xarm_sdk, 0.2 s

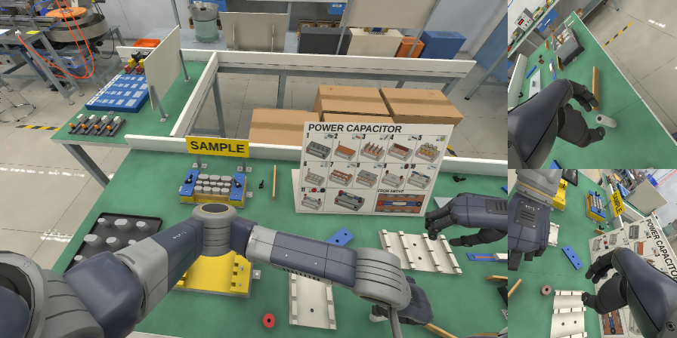R 333 -379 206, 0 1 -100, 42 91 1, 23, tips 15 28 124, 24 66 125, 6 66 125, -10 41 66, -21 39 59. L 199 -282 88, 0 0 -100, -1 100 0, 36, tips 15 -21 125, 23 -73 125, 6 -72 126, -10 -40 67, -21 -39 60. Base. Head 6 50. Camera 109 5 650, 64 7 -77, 11 -99 0
right.set_servo_cartesian([332.6, -379.0, 205.5, 179.6, -0.1, 155.0])
right.set_gripper_position(205)
right.move_thumb(14.5, 27.5, 124.4)
right.move_index(23.7, 65.7, 125.3)
right.move_middle(6.1, 65.6, 125.0)
right.move_ring(-9.8, 40.8, 65.8)
right.move_little(-21.3, 39.3, 59.4)
left.set_servo_cartesian([198.9, -282.1, 88.1, 179.9, -0.2, -179.5])
left.set_gripper_position(319)
left.move_thumb(15.1, -21.2, 124.8)
left.move_index(23.4, -72.7, 125.1)
left.move_middle(5.9, -72.0, 125.6)
left.move_ring(-10.0, -40.0, 66.5)
left.move_little(-21.2, -38.5, 59.7)
base.move(0.0, 0.0, 0.0)
head.move(6.3, 50.1)

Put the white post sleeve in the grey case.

right.set_servo_cartesian([332.6, -379.1, 205.5, 179.6, -0.1, 155.0])
right.move_index(24.1, 65.7, 125.3)
right.move_little(-21.1, 39.4, 59.5)
left.set_servo_cartesian([197.8, -282.3, 82.0, 179.9, 0.0, -179.5])
left.set_gripper_position(229)
left.move_thumb(15.1, -28.2, 124.8)
left.move_index(23.4, -68.7, 126.1)
left.move_middle(5.9, -67.0, 125.6)
left.move_ring(-9.9, -40.2, 67.0)
left.move_little(-21.0, -38.4, 59.6)
base.move(0.1, 0.0, 0.0)
